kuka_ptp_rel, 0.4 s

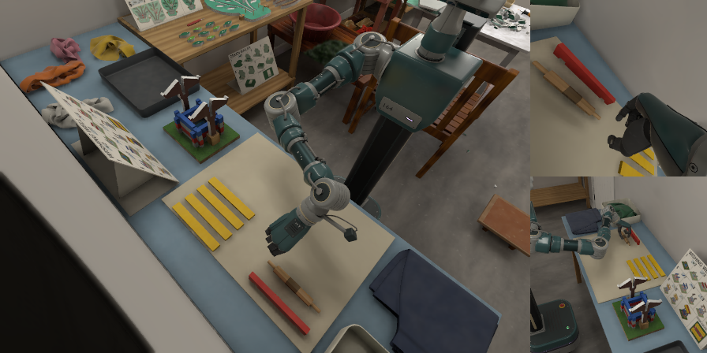R joints 73 14 -77 82 33 -92 57, 641 13 102, 0 -27 -96, 100 -1 0, 17, tips 15 24 125, 16 70 125, 6 44 74, -10 40 66, -22 40 59. Torso joints 637. Base. Camera 902 149 835, -44 -36 -82, -69 72 6

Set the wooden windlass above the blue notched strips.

PTP_REL {A1 -2.50, A2 -10.49, A3 1.64, A4 -16.59, A5 -0.09, A6 12.87, A7 1.84}
GRIP(17.2)
